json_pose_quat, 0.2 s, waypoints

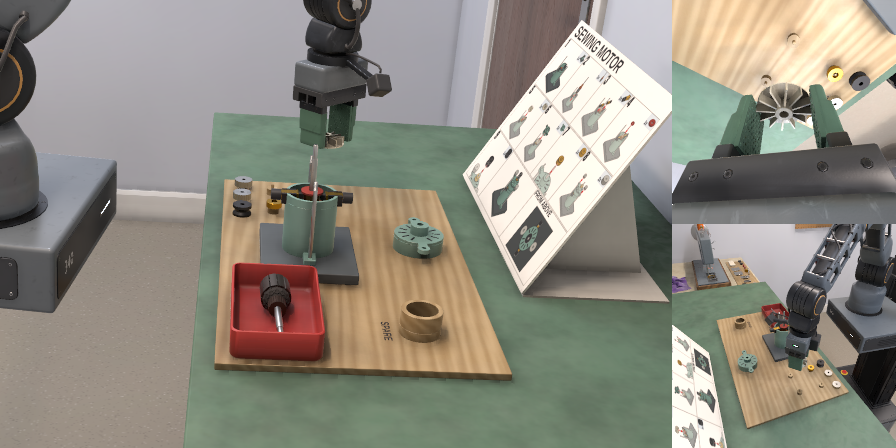R 453 281 918, 1 -3 -100, -61 -79 2, 48. Base. Camera 505 -1205 1409, -2 92 -39, 99 5 8
{"arm": {"position": [0.453, 0.281, 0.918], "rotation": [0.012, 0.947, -0.321, 0.009], "gripper": 0.048}, "base": [0.000, 0.000, 0.000]}

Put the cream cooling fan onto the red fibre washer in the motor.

{"arm": {"position": [0.455, 0.241, 0.948], "rotation": [-0.002, 0.947, -0.320, -0.002], "gripper": 0.043}}
